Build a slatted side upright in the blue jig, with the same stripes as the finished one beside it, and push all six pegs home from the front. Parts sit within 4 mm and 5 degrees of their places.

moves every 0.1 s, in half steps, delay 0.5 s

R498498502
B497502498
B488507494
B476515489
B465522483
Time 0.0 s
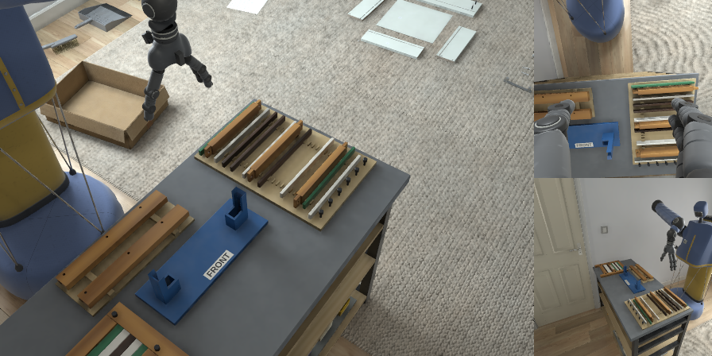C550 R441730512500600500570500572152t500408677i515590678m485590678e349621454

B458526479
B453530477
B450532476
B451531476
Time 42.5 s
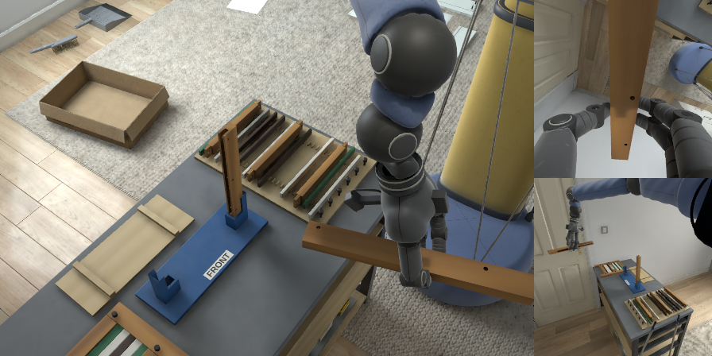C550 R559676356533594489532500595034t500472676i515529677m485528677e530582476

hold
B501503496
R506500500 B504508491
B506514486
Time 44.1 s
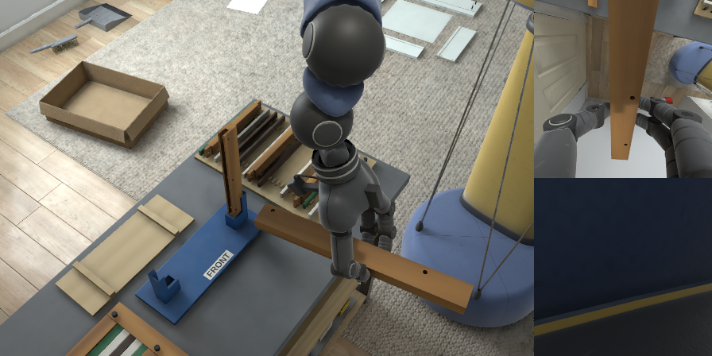C550 R536676359530594483549500587034t500472676i515529677m485528677e530582482

B532560432
B532562431
B532563429
B533564427
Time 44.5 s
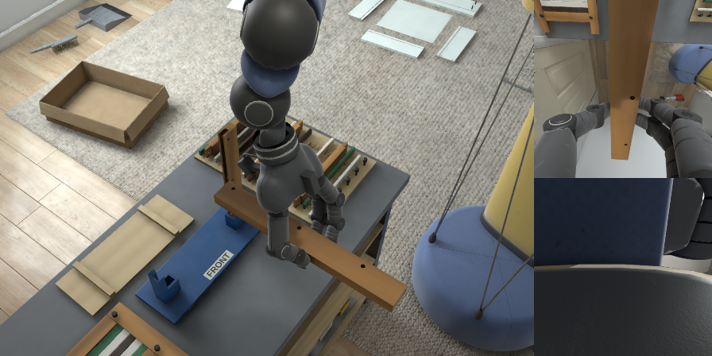C550 R514676366526594478563500577034t500472676i515529677m485528677e530582488

B533563428
B534564427
B534564426
B535565425
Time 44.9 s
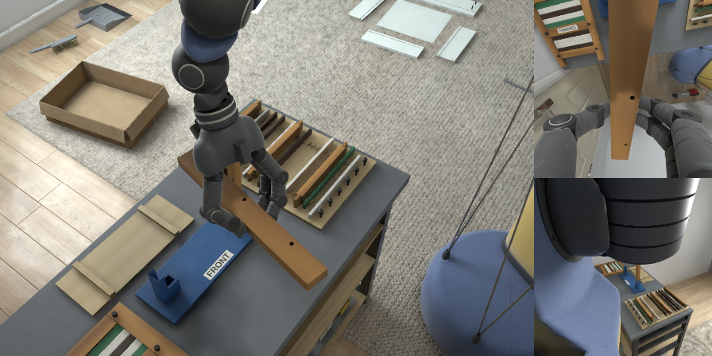C550 R491676379521594473578500563034t500472676i515529677m485528677e532583493

B535563426
B534561428
B531560433
B529558436
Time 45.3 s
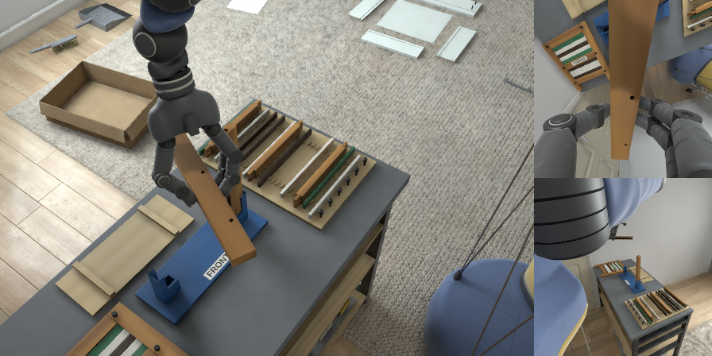C550 R471676394514594470590500544034t500472676i515529677m485528677e535583500

B527553439
B525550441
B524548444
B523546448
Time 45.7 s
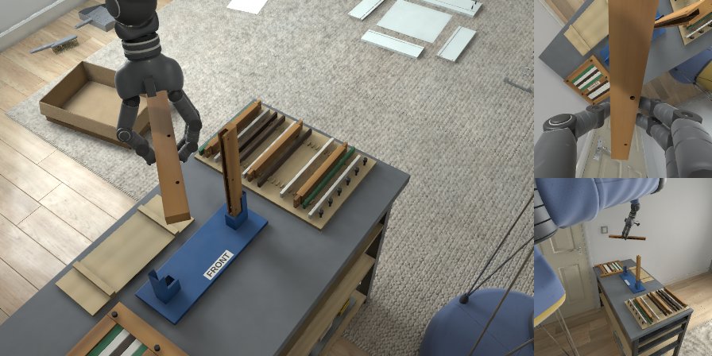C550 R451679417508594468597499522034t500472676i515529677m485528677e539584508

B521543453
B519540457
B517535461
B515530466
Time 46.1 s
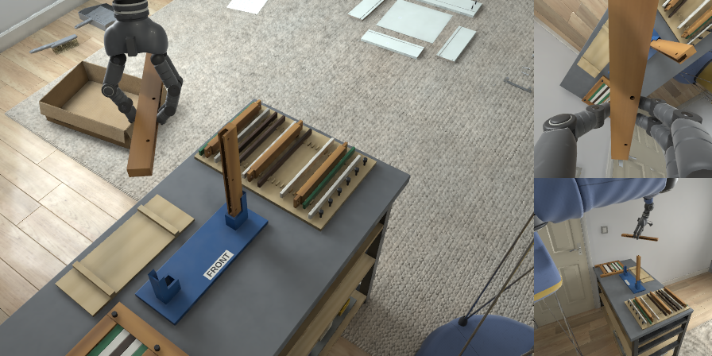C550 R442675445500594466600501503034t500472676i515529677m485528677e550581523

B513526470
B510521476
B507516482
B505512487
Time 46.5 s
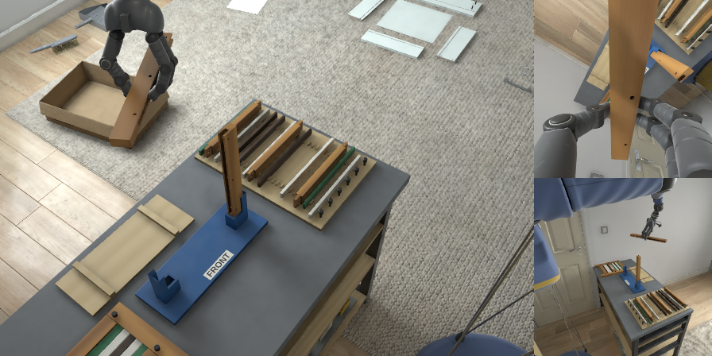C550 R436677460496594466599500488034t500472676i515529677m485528677e553582521

B503507492
hold
hold
hold
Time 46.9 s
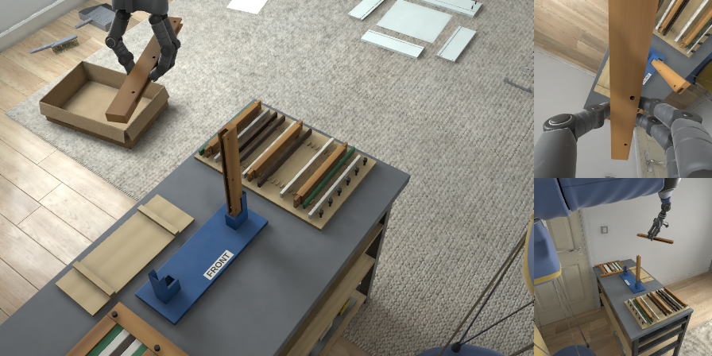C550 R436676474492594467598500479034t500472676i515529677m485528677e558582523

hold
hold
R500502496506498504500
R498504496512494508500
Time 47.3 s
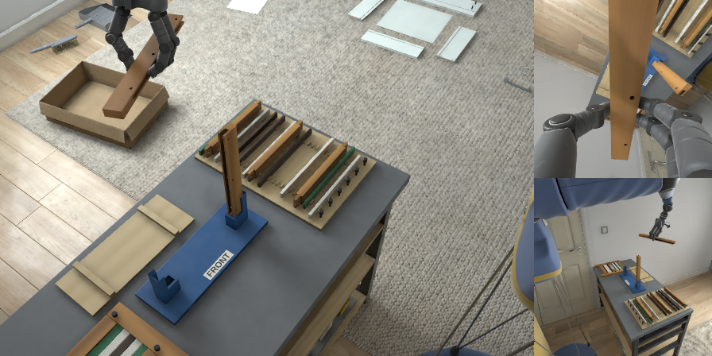C550 R435677477492594467597500476034t500472676i515529677m485528677e558582523

R496506496517492515500
R494508496521490517500
R494512494523488519500
R494516492525484521500
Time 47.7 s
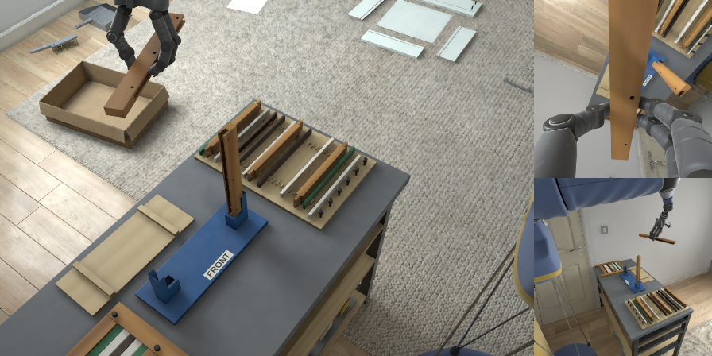C550 R435676477492594467597500476034t500472676i515529677m485528677e558582523

R496520490525484521500
R498520488525484521500
R503520486523482521500
R507520484523480521500
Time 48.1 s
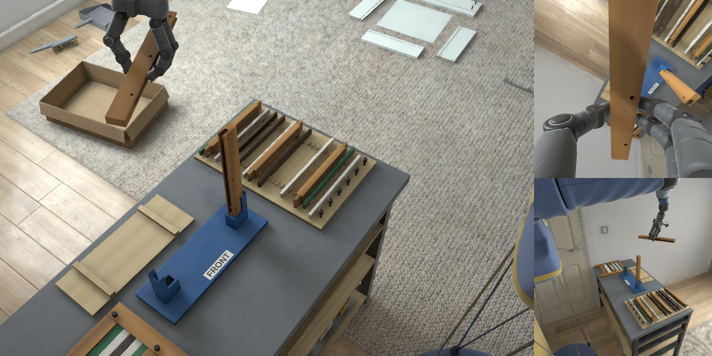C550 R433678476485596478598512483034t500472676i515529677m485528677e560579524

R509522484523480521500
R511526482523480521500
R513528478521480521500
R513528476521480521500
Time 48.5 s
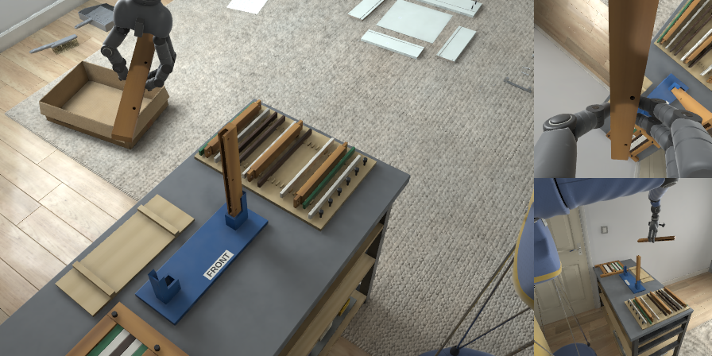C550 R431682473470595496595530501034t500472676i515529677m485528677e562576526

R515530477521480521500e448504444
R517530475521480521500e446504442
R519532471521480521500e444508440
R521534467521480521500
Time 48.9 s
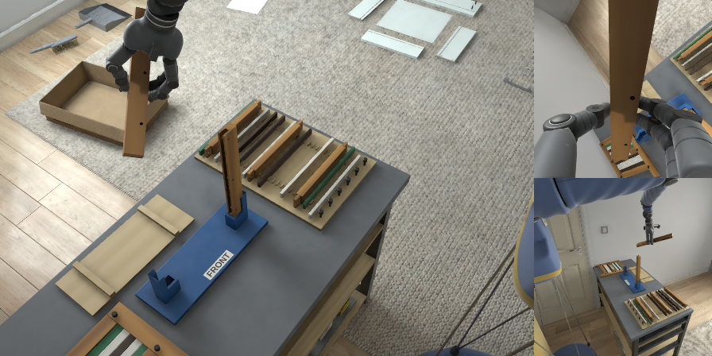C550 R432686469456590506589542520034t500472676i515529677m485528677e563576527

R521534463523480521500
R521536461523480523500
R522540455523482523500
R522542449525484521500
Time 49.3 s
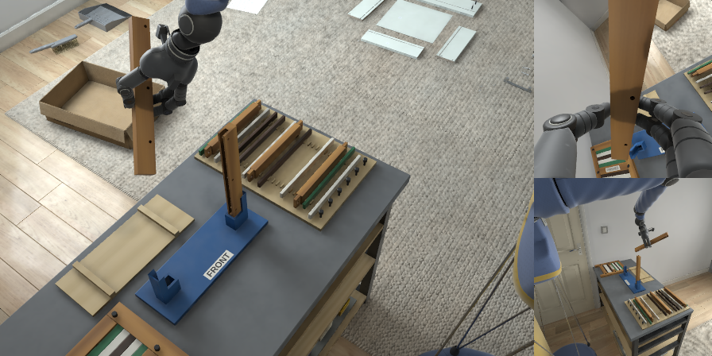C550 R434693463442580513577550540034t500472676i515529677m485528677e563576527

R522542441527486519500e414550401
R520544435529488519500e417580405
R517548427531494517500e414606391
R513546422532498513500e416622379
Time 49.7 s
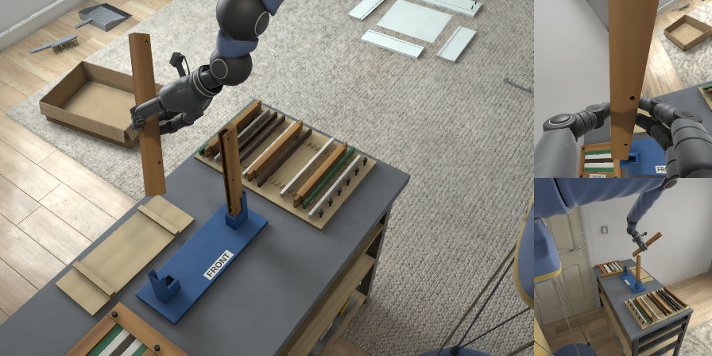C550 R437700455427567516561552560034t500472676i515529677m485528677e560579524

R507536426530502509500e432648393
R502528436528506505500e453678410
R500522446524508503500e471688417
R500522454522508501500
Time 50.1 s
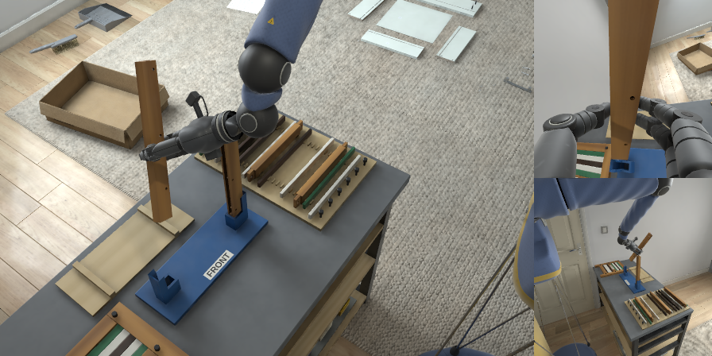C550 R441709442417552520546545576034t500472676i515529677m485528677e550586514

R497520462520510501500
R495518464518510499500
R495518462518510499500e508654390
R495516460520512497500e508642380
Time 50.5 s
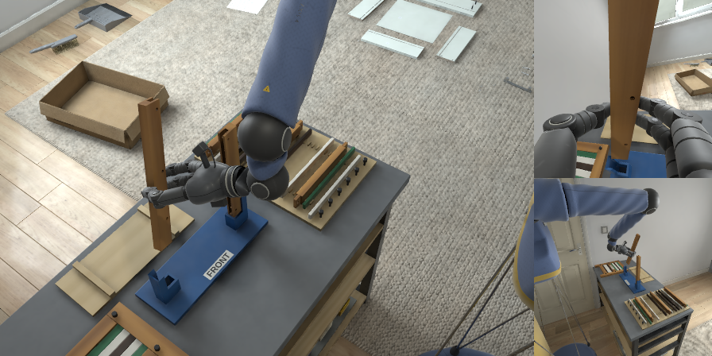C550 R443716425414541531544530585034t500472676i515529677m485528677e540609499

R497518464518512495500e499606372
R499516468516510497500e484558379
R501512476512508498500e474520397
Re469494419
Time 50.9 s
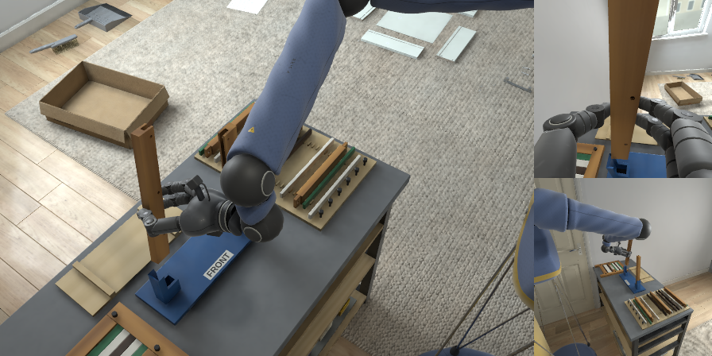C550 R442720415417536542550516585034t500472676i515529677m485528677e543645491

hold
hold
R504502502
hold
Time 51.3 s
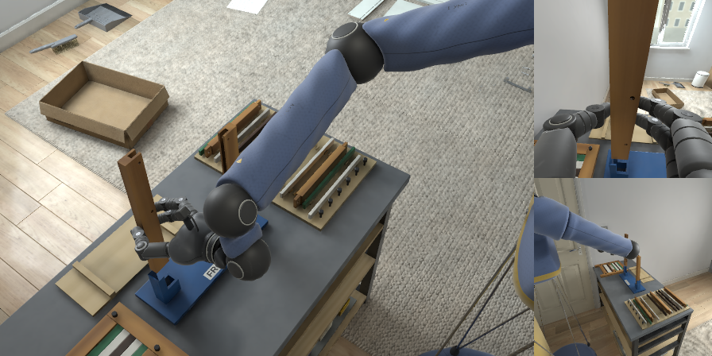C550 R440723407422533553557502582034t500472676i515529677m485528677e549672477

hold
hold
hold
R504518504
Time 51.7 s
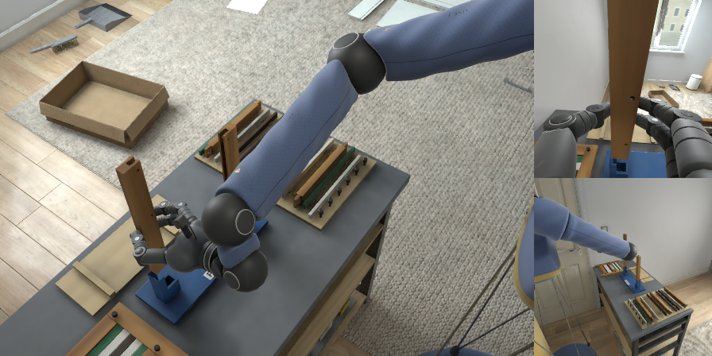C550 R440723406423532556559500581034t500472676i515529677m485528677e550674475

R504532506e456460448
R504538506498500500500e456460448
R504540504e458470438
R506548500498500502500e459476424
R506556500498500504500e459476414
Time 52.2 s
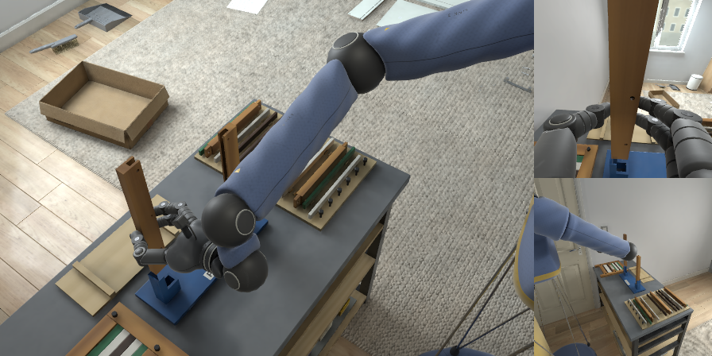C550 R440724406423532555558500581034t500472676i515529677m485528677e550673475

R504552500
R504544500
R504532502
R504524500
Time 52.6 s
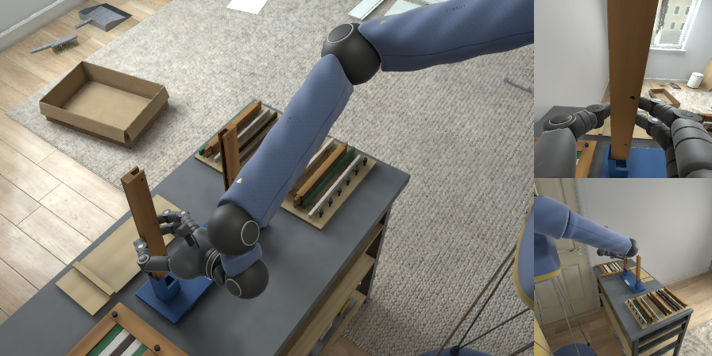C550 R440733407423531555559501581034t500472676i515529677m485528677e547668476

R504514500
hold
hold
hold
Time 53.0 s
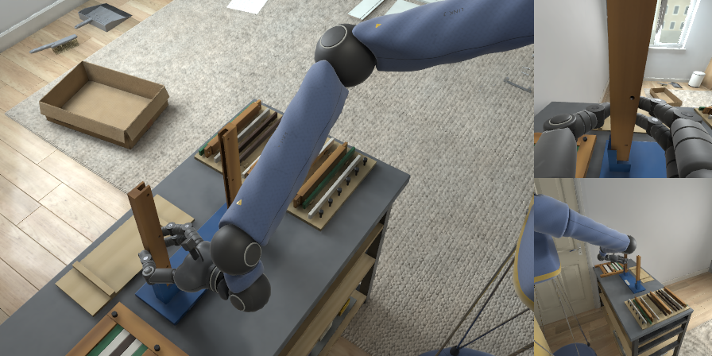C550 R440743407422530555559503581034t500472676i515529677m485528677e543665471

hold
hold
R504504504
hold
hold
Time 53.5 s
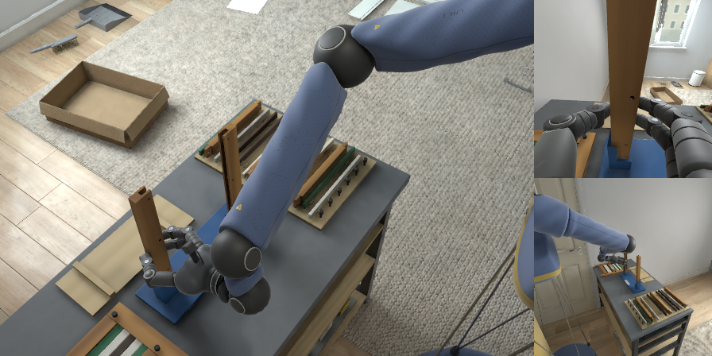C550 R440745407422531555559503581034t500472676i515529677m485528677e543665470

R506502502
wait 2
R502514500500500498500
R500528500502498494500
R500534500
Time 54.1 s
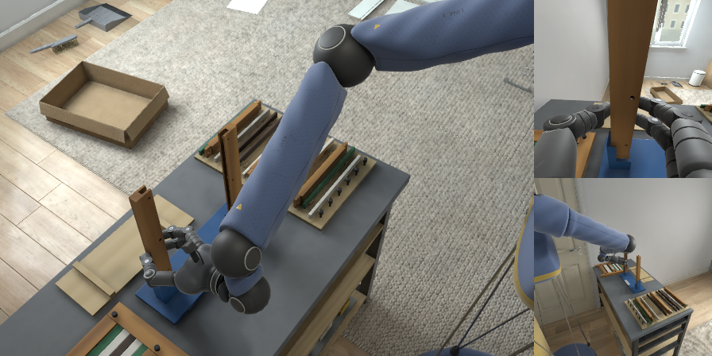C550 R440746407422531555559503581034t500472676i515529677m485528677e543665470

R502534500502500498500
R504530502
R504522502
R504512504500500498500
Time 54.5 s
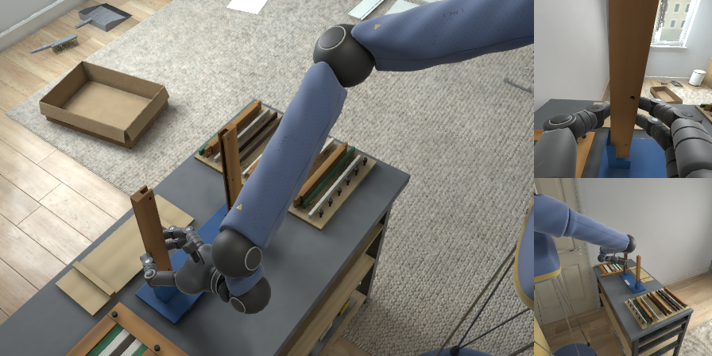C550 R440747407423531555559503581034t500472676i515529677m485528677e542665469

hold
hold
Ri500481494m500484495
hold
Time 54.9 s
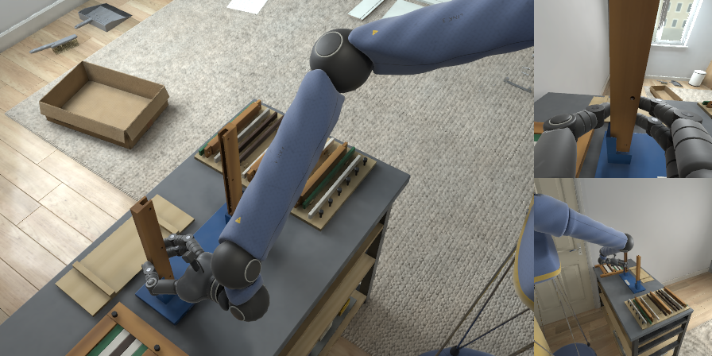C550 R439754407423532555558500581034t500472676i515529677m485528677e541664465

hold
R506510502t500511497i500490498m500492498
Rt500499500i500499500m500499500
R508508502t500499500i500502500m500501500
R510508500t500498500i500503500m500503500
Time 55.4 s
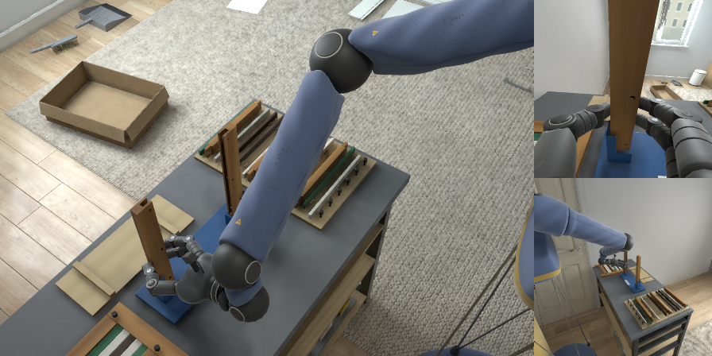C550 R439754406423532555558500581034t500472676i515529677m485528677e540663464

R514500495t500498500i500504500m500504500
R524490489t500492500i500507500m500508500
R539480477t500492500
R555474468t500505500i500497501m500497501
R573472467496500502500t500511500i500489501m500489501
R585480477488500506500t500512500
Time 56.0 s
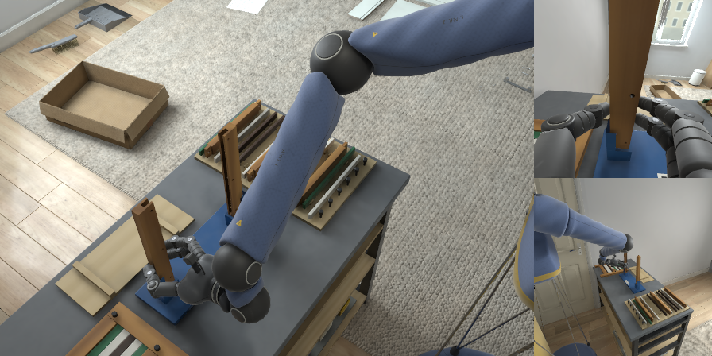C550 R440755406423532555558500581039t500469677i515531677m485530677e541664464

R582506511478500509500t500505500i500495500m500495500
R568534547470502509500
R564544568466502507500t500505499i500496499m500497499
R561542576464504507500t500501500i500497500m500497500
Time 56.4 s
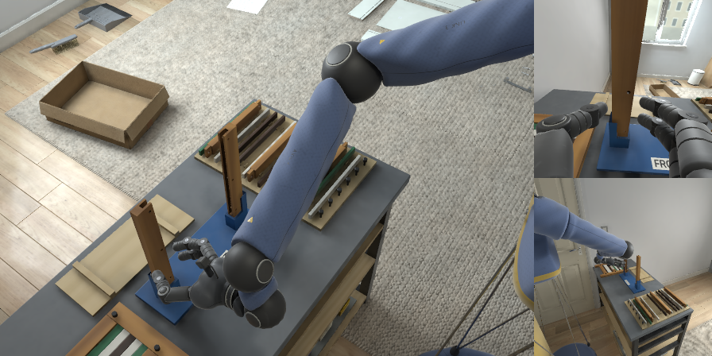C550 R449749400423533555558500581046t500466677i515534678m485534678e547673468

R561538582464508503500t500503499i500497499m500497499
R559532586464512499500t500498500i500499500m500499500
R557528590464514495500
R553526594464514493500
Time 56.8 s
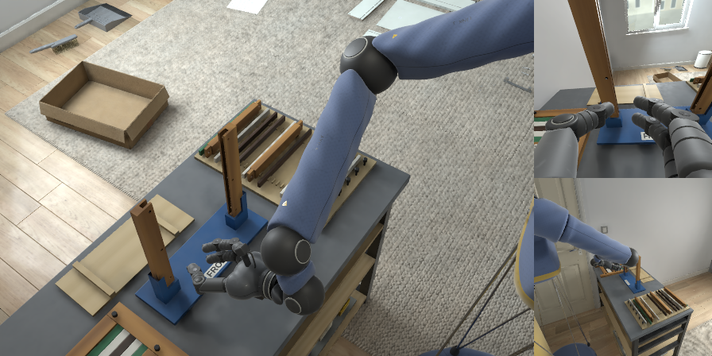C550 R466752405422539548558519579030t500474677i515527678m485526678e557680481

R548524596466516493500e540486562
R544522596468518491500e560508564
R542520598470518489500e580528565
R540516598472518487500e590544559
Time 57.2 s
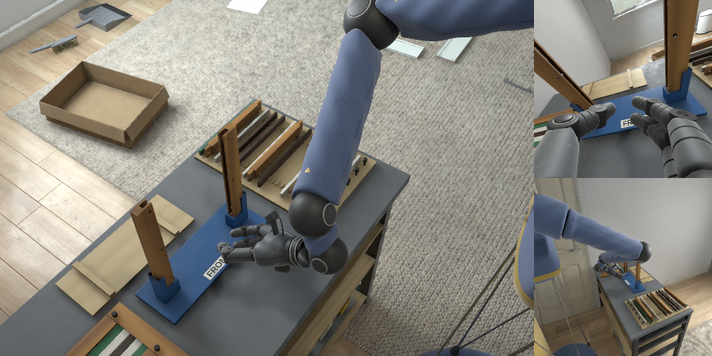C550 R479760422424550542563540567025t500476676i515523678m485523677e559668501

R540516602473522485500e596558554
R538514603473522485500e596558544
R536512601472522487500e583548531
R532510597474524487500e553534518
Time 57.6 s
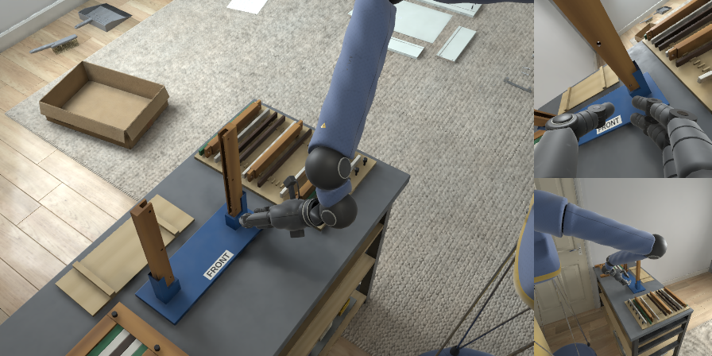C550 R491765443433564537573550546026t500475676i515523678m485523678e568654521

R529508593477524485500e528518507
R527506593477524483500e512504502
R523504593479526485500e496494500
R521506591479528485500
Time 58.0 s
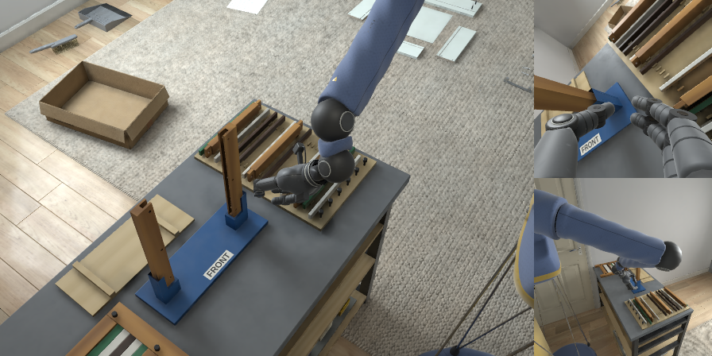C550 R499767465446578532584549523026t500475676i515523678m485523678e591654540

R519504587479526483500
R517504587481526481500
R513504583481528483500
R507504582483530483500
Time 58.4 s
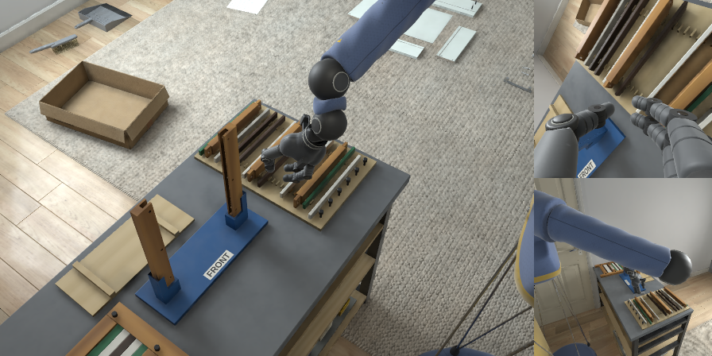C550 R506768485461589525591541497026t500475676i515523678m485523678e611655550

R503504576483528483500
R497506570483528483500
R490510560485526485500
R482514545487522485500
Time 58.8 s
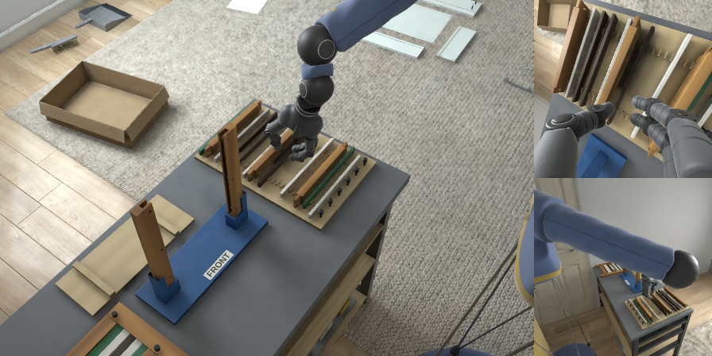C550 R510768504477596517592527473026t500475676i515523678m485523678e619652555

R479516527488516488500
R478514511492510492500
R488508504
hold
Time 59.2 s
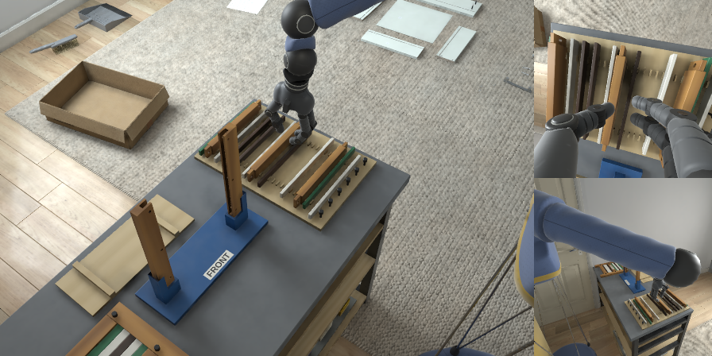C550 R511769520492599507586511450026t500475676i515523678m485523678e619650556

hold
hold
hold
hold
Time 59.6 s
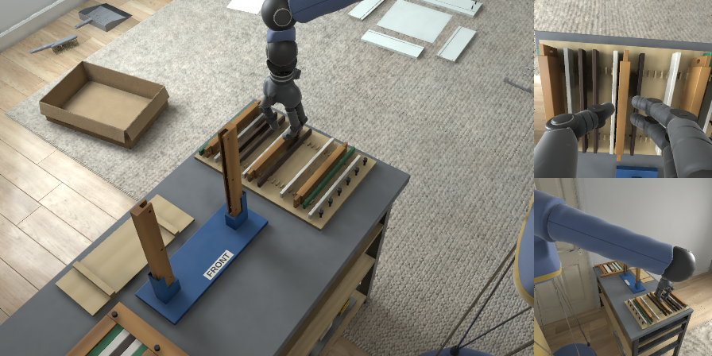C550 R506772525500600500580500441026t500475676i515523678m485523678e611651552

hold
hold
R500504500
hold
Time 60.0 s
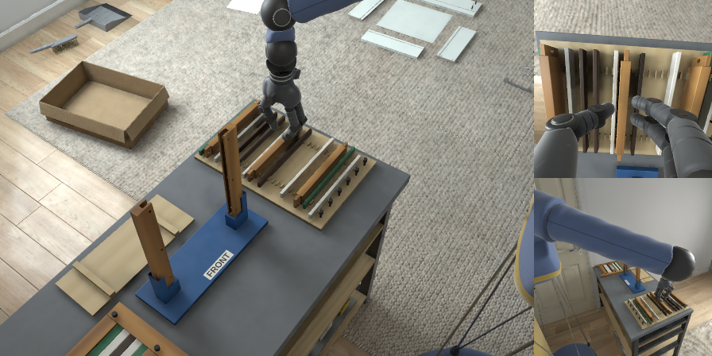C550 R506771525500600500581500441026t500475676i515523678m485523678e611651552

hold
hold
R495514486502502504500
R489526474506500508500
R487536471508500510500
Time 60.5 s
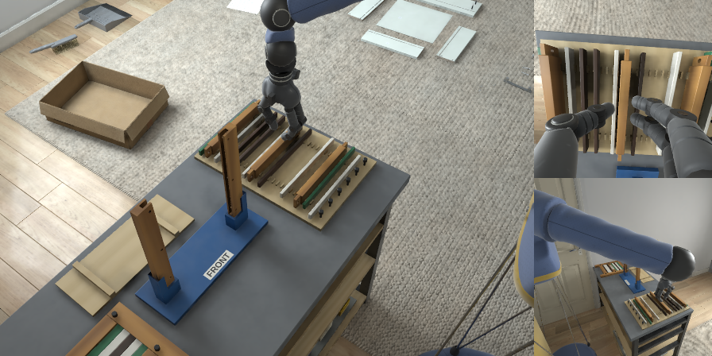C550 R506772525500600500581500441026t500475676i515523678m485523678e610652552

R489540478506500508500
R496538488
R498528496t500503500i500497500m500497500
R500518502500500502500t500504500i500496500m500496500
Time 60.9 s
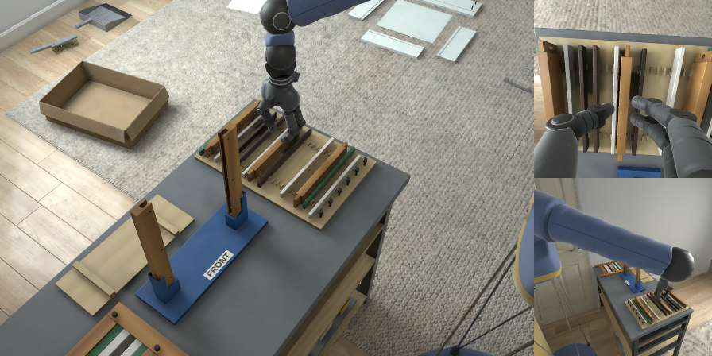C550 R505774523498600501580503440026t500475676i515523678m485523678e610652551

R502510502i500496500
Rt500504500i500496500m500496500
Rt500504500i500499500m500496500
R502502500t500499500m500501500
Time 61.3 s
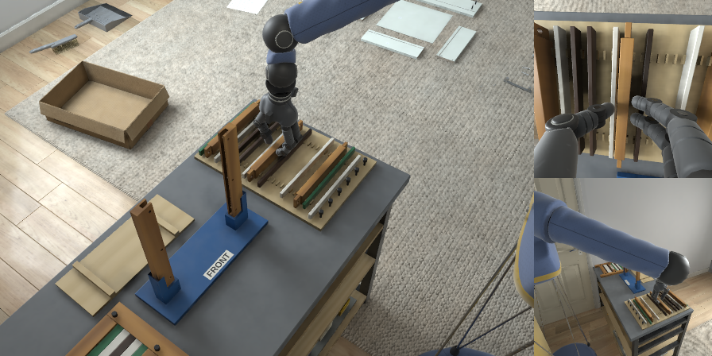C550 R503781519494600505580508441026t500475676i515523678m485523678e609657549

Rt500507497i500494498m500494498
R502500500t500516493i500487495m500488495
R502492500t500523490i500482493m500482493e457488484
R502478500
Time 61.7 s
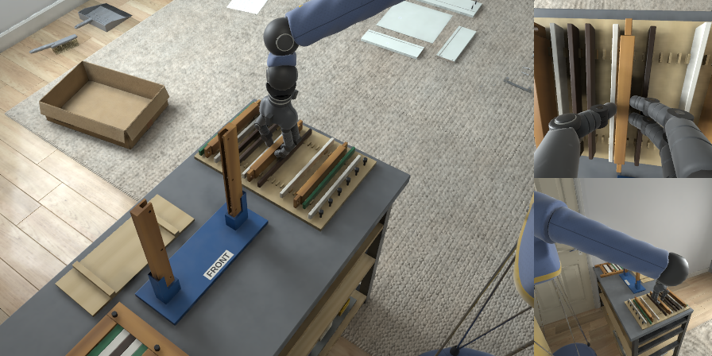C550 R502783519493600505580509441018t500479677i515520678m485519678e609658548

R502462502i500482493m500482493
R502448500
R502430492
R505414486498500498500e454454498
R507404478e440430500
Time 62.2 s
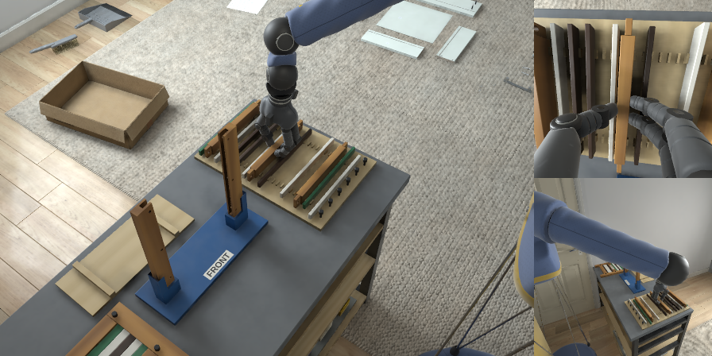C550 R502782519493600505580509441015t500481675i515519678m485519677e609657549

R507402470498500496500e434426496
R507402468498500496500e436440490
R509404466496500496500
R509402468496500496500
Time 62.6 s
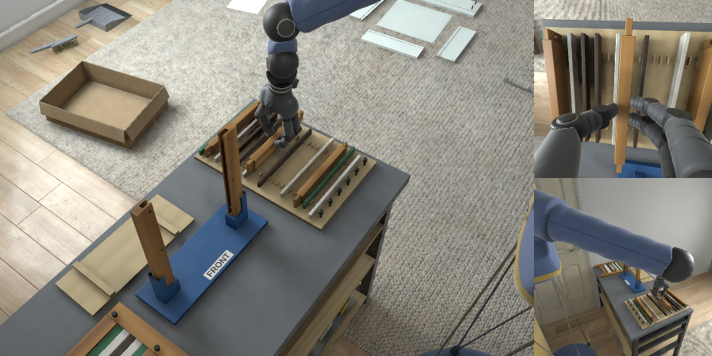C550 R502770518493600505580509441014t500482675i515518678m485518677e611652552

R509400466
R507402466498500496500e419426477
R507404466496500494500e415402477
R507402468e413392473
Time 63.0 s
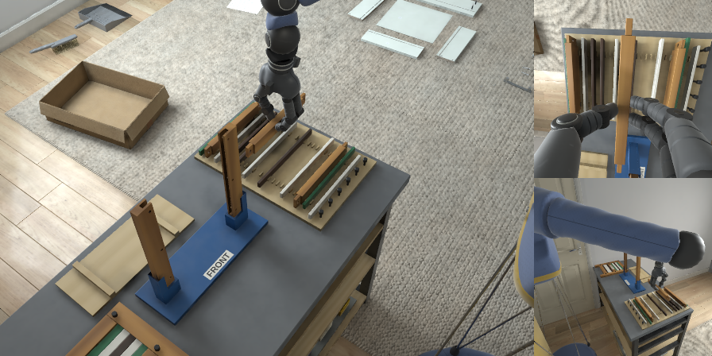C550 R504748512494600505580508441014t500482675i515518678m485518677e609638556

R507400466496500496500e415394469
R503402462496500496500
R498408454498500496500
R484422441498500496500e382374432
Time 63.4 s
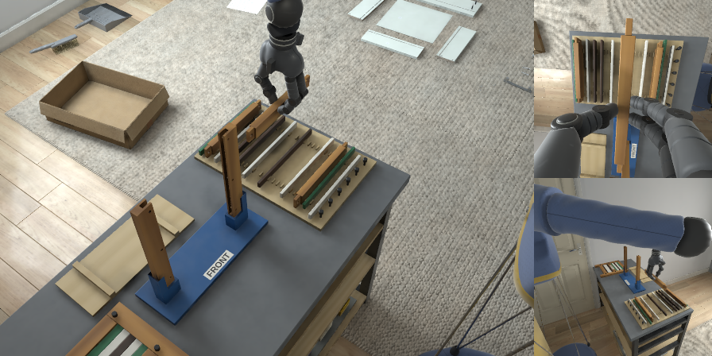C550 R505725504495600503580506441014t500482675i515518678m485518677e608626558

R469434429498500496500e371352415
R457452420e364364397
R449472416498500498500e360382383
R445490418e361404373
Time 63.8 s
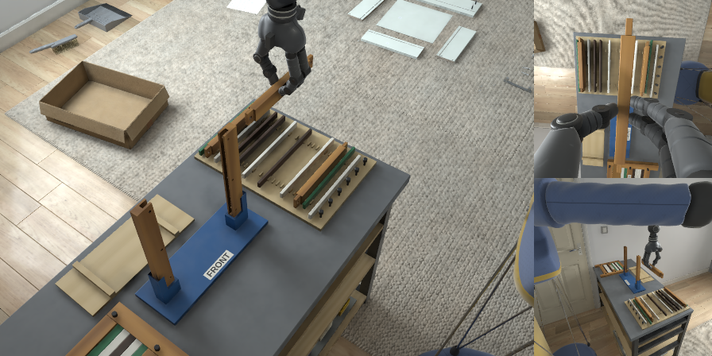C550 R506703495497600501580503440014t500482675i515518678m485518677e604606558

R443502420e365442373
R443508420e370484379
R441508418e372504377
R441508420e377510373
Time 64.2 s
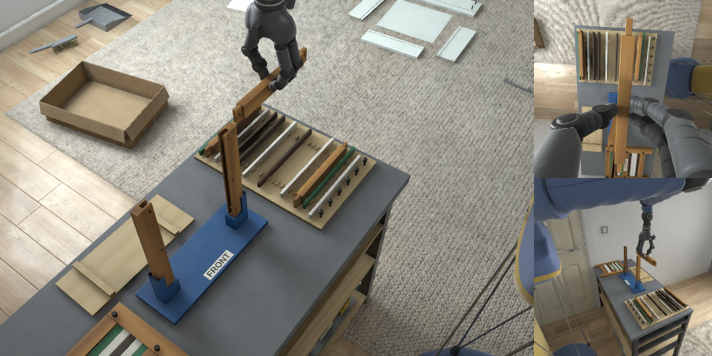C550 R499689480499600501580501440014t500482675i515518678m485518677e590580549

R443510420e383514372
R447512424e391516372
R454514436e401516374
R468514455e416512387
